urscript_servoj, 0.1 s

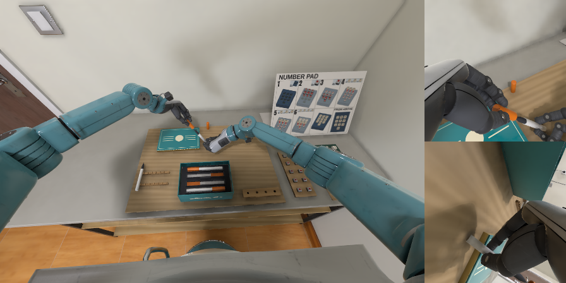R joints 56 18 -67 58 112 -49 -156, 565 -4 846, 64 55 -54, -73 66 -18, 0, tips 15 35 124, 16 56 125, 7 45 63. L joints 74 30 -75 73 78 -48 46, 599 73 951, -22 -52 -82, -98 12 18, 5, tips 15 -36 124, 24 -55 125, 6 -57 125. Torso joints 342. Base. Camera 132 -5 1391, 62 -4 -78, -6 -100 0
servoj([0.9820, 0.3195, -1.1725, 1.0049, 1.9515, -0.8570, -2.7265]) # right
rq_move(254) # right
set_thumb([0.015, 0.035, 0.124]) # right
set_index([0.016, 0.056, 0.125]) # right
set_middle([0.007, 0.045, 0.063]) # right
servoj([1.2859, 0.5156, -1.3174, 1.2800, 1.3588, -0.8400, 0.7967]) # left
rq_move(240) # left
set_thumb([0.015, -0.036, 0.124]) # left
set_index([0.024, -0.055, 0.125]) # left
set_middle([0.006, -0.057, 0.125]) # left
set_torso([0.342])
set_base([0.000, 0.000, 0.0000])

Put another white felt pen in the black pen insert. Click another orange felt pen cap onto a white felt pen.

rq_move(255) # right
set_thumb([0.017, 0.046, 0.120]) # right
set_index([0.018, 0.046, 0.122]) # right
servoj([1.2691, 0.5273, -1.3088, 1.2883, 1.3600, -0.8145, 0.7970]) # left
rq_move(255) # left
set_thumb([0.015, -0.047, 0.121]) # left
set_index([0.023, -0.051, 0.123]) # left
set_middle([0.006, -0.052, 0.122]) # left
